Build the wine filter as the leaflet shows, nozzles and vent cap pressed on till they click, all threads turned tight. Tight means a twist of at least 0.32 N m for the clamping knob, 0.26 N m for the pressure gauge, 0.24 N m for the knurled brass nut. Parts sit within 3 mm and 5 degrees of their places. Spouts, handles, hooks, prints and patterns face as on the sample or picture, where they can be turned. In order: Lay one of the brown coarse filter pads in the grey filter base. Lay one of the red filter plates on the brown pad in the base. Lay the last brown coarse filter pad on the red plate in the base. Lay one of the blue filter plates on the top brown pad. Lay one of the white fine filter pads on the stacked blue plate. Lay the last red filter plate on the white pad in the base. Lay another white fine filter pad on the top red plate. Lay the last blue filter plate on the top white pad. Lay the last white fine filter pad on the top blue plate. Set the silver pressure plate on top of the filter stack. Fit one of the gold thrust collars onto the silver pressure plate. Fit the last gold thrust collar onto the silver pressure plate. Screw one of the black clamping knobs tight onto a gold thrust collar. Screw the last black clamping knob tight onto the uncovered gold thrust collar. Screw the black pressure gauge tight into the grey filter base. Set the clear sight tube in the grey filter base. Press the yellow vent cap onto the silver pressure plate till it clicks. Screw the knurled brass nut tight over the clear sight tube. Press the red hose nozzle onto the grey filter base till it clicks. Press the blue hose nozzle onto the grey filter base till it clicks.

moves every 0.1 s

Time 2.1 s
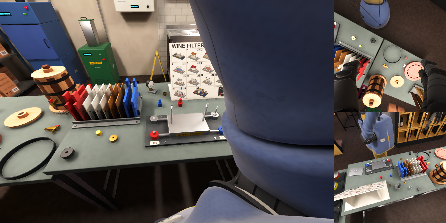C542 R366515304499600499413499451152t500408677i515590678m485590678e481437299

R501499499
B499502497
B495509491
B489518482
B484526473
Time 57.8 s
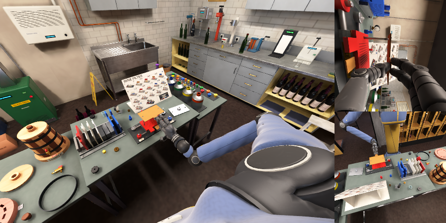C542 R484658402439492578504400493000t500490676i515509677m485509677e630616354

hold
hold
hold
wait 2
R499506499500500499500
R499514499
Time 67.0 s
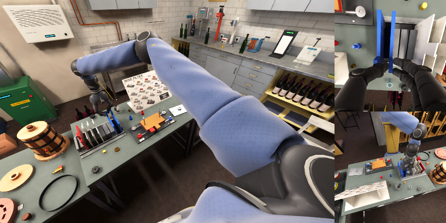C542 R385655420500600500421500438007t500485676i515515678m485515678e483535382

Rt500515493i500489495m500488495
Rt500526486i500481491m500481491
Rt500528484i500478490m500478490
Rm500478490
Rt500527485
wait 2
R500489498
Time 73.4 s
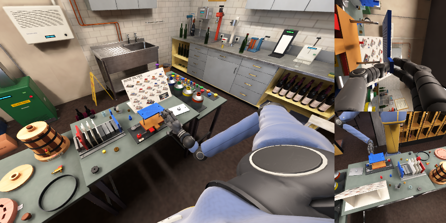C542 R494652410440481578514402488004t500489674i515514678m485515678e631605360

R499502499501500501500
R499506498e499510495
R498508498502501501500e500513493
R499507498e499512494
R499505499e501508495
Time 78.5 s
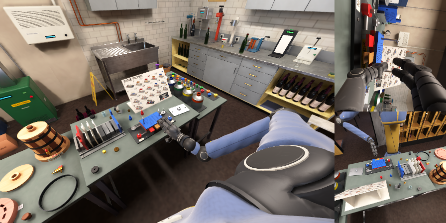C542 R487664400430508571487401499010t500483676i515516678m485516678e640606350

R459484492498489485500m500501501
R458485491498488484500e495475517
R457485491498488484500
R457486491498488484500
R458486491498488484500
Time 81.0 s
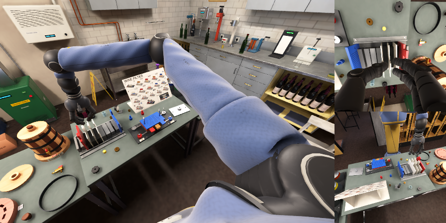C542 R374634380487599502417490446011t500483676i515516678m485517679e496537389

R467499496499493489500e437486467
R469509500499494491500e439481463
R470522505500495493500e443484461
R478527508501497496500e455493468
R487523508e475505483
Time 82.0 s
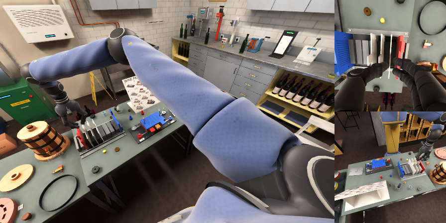C542 R359646383500600500421500438011t500483676i515516678m485517679e463530368

hold
hold
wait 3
R500499499
R500500499
hold
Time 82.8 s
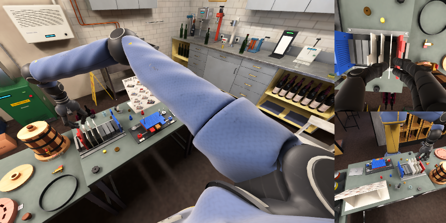C542 R359647384500600500421500438011t500483676i515516678m485517679e463531368

hold
hold
R501506498
R501513498
R500514499
R499511499
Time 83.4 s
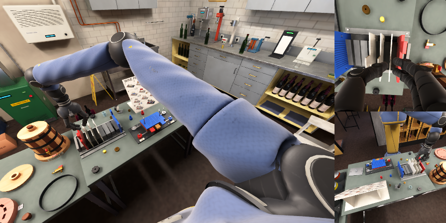C542 R359651384501600500421500439011t500483676i515516678m485517679e463534369

R499509498
R500508497
R500505498
hold
hold
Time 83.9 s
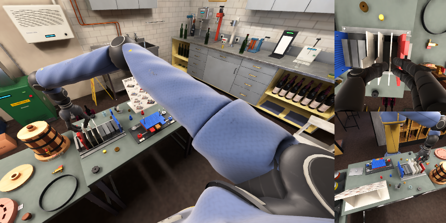C542 R359655383501600500421500438011t500483676i515516678m485517679e462537369

Rt500503501i500495500m500494500
Rt500504501i500494500
Rt500504500i500494499m500493499
Rt500506499i500494499m500494499
Rt500501500i500499500m500498500
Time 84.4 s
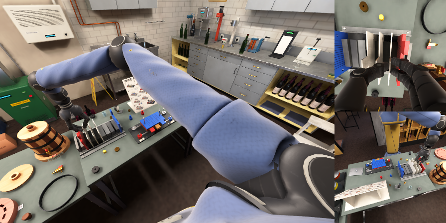C542 R359655383500600500421500438001t500487677i515510678m485510679e462536369

Rt500511495i500492496m500491496
R501498498t500522488i500483491m500483491
R500491498t500530482i500477488m500476487
R500484499t500529483
R500480499t500528484
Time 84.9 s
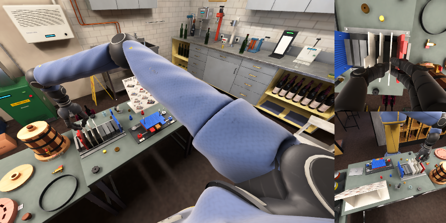C542 R359651383500600500421500438000t500489676i515509677m485509678e463534369

R501478498e500488497
R500476499e498479493
R500474499e496477491
R500471498e497479492
R500469498
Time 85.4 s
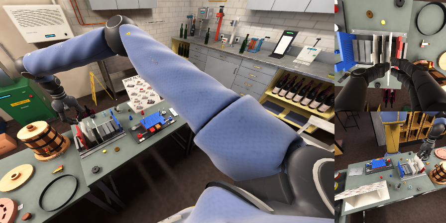C542 R359637383500600500421500438000t500489675i515509677m485509678e464522367

R500474499
R500481499
R500490499
hold
hold
hold
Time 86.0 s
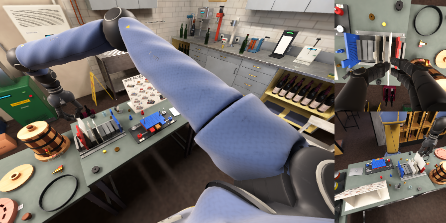C542 R359630384500600500421500438000t500489675i515509677m485509678e465518366

hold
R500488498e497489493
R500476498e497478489
R501462498e499475489
R504456499500501501500e507481497
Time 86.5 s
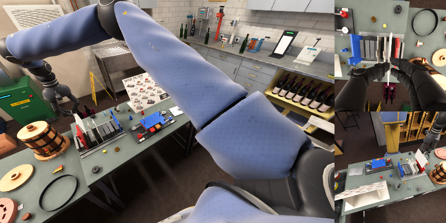C542 R359618383500600500421500439000t500489675i515509677m485509678e466508363

R513462501501504505500e529487516
R524473502501506509500e550491531
R531485504501507511500e560497536
R533496504501508512500e564506537
R533504503500508513500e566514536
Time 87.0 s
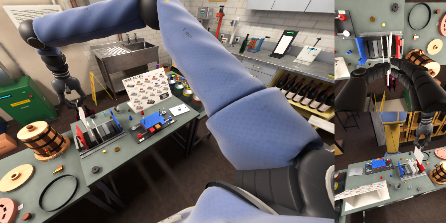C542 R373609386481598504415486449000t500489675i515509677m485509678e492503378

R534507502501508514500e568519534
R536509502501509514500e569522530
R537509503501510515500e570524526
R538510503501510515500e571527522
R538510503501509515500e570529517
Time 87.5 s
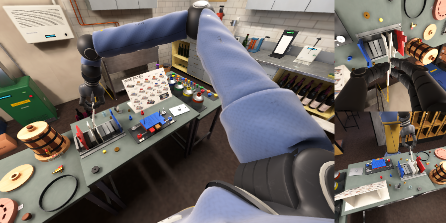C542 R393615388456589513414463464000t500489675i515509677m485509678e531514393

R538510503501509516500e570530512
R538510503501510516500
R538510503501510515500
R537510503502509515500
R536510503502509516500e567536496
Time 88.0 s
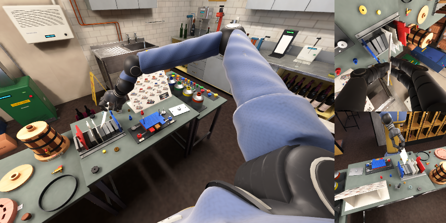C542 R413620391436572527423440478000t500489675i515509677m485509678e567531396

R537510503501510516500
R537510502502510515500
R537511503502509515500
R537511503502509516500e566546478
R537511503502509516500
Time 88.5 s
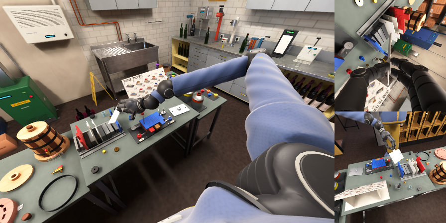C542 R434626394425551542440421489000t500489675i515509677m485509678e601552389

R536510503502509516500
R534510504502509516500
R533509505502509515500e539539473
R532509504503509515500e531535476
R532509504503509516500e522535479
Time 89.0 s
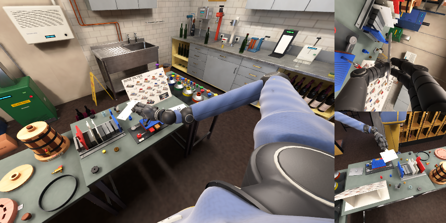C542 R453632397423529557462408495000t500489675i515509677m485509678e624573375

R533511505503510516500e516535482
R535511505503510516500e511533484
R535511505504510516500
R535512505504511516500
R534514504503511516500
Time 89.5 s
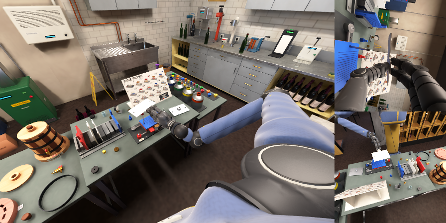C542 R474638401430505571489401497000t500489675i515509677m485509678e630590367

R531516504503510515500
R524521503503508512500e490530495
R515525501503506509500e487527499
R506525500502504505500e490526496
R500524498e496524492
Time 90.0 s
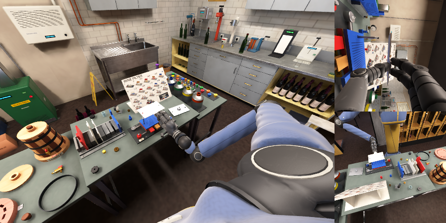C542 R485650402438493578505400494000t500489675i515509677m485509678e627604363

R498515498e499516493
R498505498
hold
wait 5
R499498498
hold
